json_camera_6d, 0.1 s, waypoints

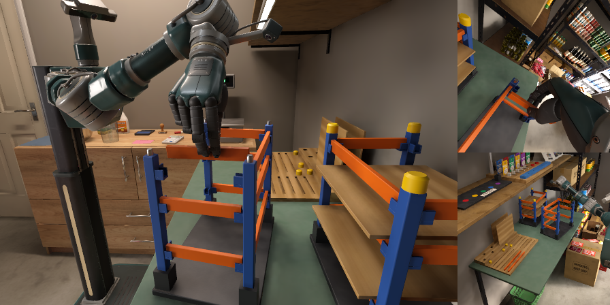R -26 -9 402, 4 93 37, -21 37 -91, 3, tips 15 39 124, 24 56 125, 7 56 125, -10 42 56, -22 41 51. Base. Camera 400, -2 -95 -31
{"arm": {"position": [-0.026, -0.009, 0.402], "rotation": [0.977, 0.042, -0.209, -0.210, 0.366, -0.907], "gripper": 0.003, "thumb": [0.015, 0.039, 0.124], "index": [0.024, 0.056, 0.125], "middle": [0.007, 0.056, 0.125], "ring": [-0.010, 0.042, 0.056], "little": [-0.022, 0.041, 0.051]}, "base": [0.000, 0.000, 0.000]}

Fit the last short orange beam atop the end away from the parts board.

{"arm": {"position": [-0.030, -0.004, 0.392], "rotation": [0.975, 0.046, -0.217, -0.217, 0.407, -0.887], "gripper": 0.000, "thumb": [0.017, 0.059, 0.116], "index": [0.022, 0.048, 0.122], "middle": [0.006, 0.047, 0.121], "ring": [-0.010, 0.042, 0.056], "little": [-0.021, 0.041, 0.051]}, "base": [0.000, -0.001, 0.000]}
